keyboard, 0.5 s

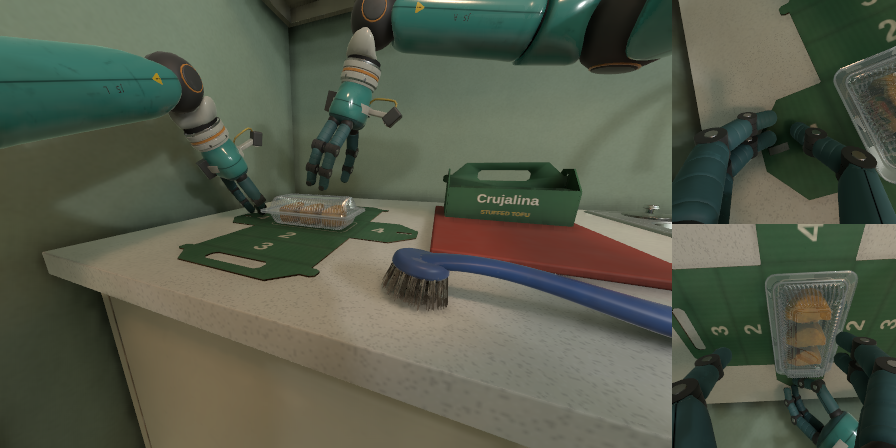R -5 16 418, -27 96 12, -40 1 -92, 104, tips 0 -62 146, 12 59 147, -12 59 147. L -167 80 469, 24 81 53, 69 24 -69, 13, tips 0 15 144, 12 -15 146, -12 -15 146. Base. Head -31 14. Camera 102, 0 25 97, 100 0 0

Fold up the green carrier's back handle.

R> d28 f5 w82 k5 l10 x36 thumb 0 15 -1 index 0 -21 -12 middle 0 -19 -9 L> a1 z14
